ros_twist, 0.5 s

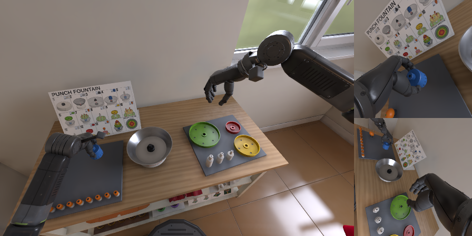R 475 -139 1133, 0 0 -100, 50 87 0, 23, tips 15 28 124, 21 65 125, 4 66 125, -12 66 121, -27 68 109. L 425 385 882, 0 0 -100, -91 -41 0, 48, tips 15 -16 124, 24 -79 125, 6 -80 125, -10 -42 56, -22 -42 51. Base. Head 0 46. Camera 74 1 1459, 69 0 -72, 0 -100 0

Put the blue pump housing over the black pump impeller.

right_twist: {linear: {x: 0.001, y: -0.001, z: -0.001}, angular: {x: 0.00, y: 0.00, z: 0.00}}
right_gripper: {position: 0.023}
right_thumb: {thumb_x: 0.000, thumb_y: 0.000, thumb_z: 0.000}
right_index: {index_x: 0.000, index_y: 0.000, index_z: 0.000}
right_middle: {middle_x: 0.000, middle_y: 0.000, middle_z: 0.000}
right_ring: {ring_x: 0.000, ring_y: 0.000, ring_z: 0.000}
right_little: {little_x: 0.000, little_y: 0.000, little_z: 0.000}
left_twist: {linear: {x: 0.051, y: -0.217, z: 0.043}, angular: {x: 0.01, y: 0.00, z: 0.43}}
left_gripper: {position: 0.033}
left_thumb: {thumb_x: 0.000, thumb_y: 0.000, thumb_z: 0.000}
left_index: {index_x: 0.000, index_y: 0.000, index_z: 0.000}
left_middle: {middle_x: 0.000, middle_y: 0.000, middle_z: 0.000}
left_ring: {ring_x: 0.000, ring_y: 0.000, ring_z: 0.000}
left_little: {little_x: 0.000, little_y: 0.000, little_z: 0.000}
cmd_vel: {linear: {x: 0.000, y: 0.000}, angular: {z: 0.000}}
head: {pan: 0.00, tilt: 0.00}
